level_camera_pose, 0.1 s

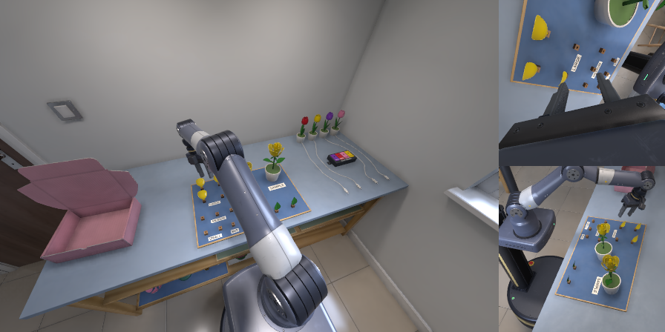R -201 581 524, 26 91 -34, 82 -39 -42, 53. Base. Camera 751, 0 71 71, 100 0 0
R450645381526591466582461458053 B500500500

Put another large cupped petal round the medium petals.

R445653379520591464595473487053
